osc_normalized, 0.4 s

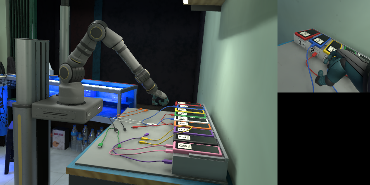R 512 152 946, -6 41 -91, 99 11 -2, 14, tips 14 21 91, 14 58 92, 5 37 62. Base. Camera 618 -1233 1250, -16 97 -17, 98 17 6

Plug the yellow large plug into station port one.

[-0.061, -0.163, -0.003, -0.032, -0.026, 0.765, 0.65, 0.000, 0.000, 0.000, 0.000, 0.000, 0.000, 0.000, 0.000, 0.000, 0.000, 0.000, 0.000]
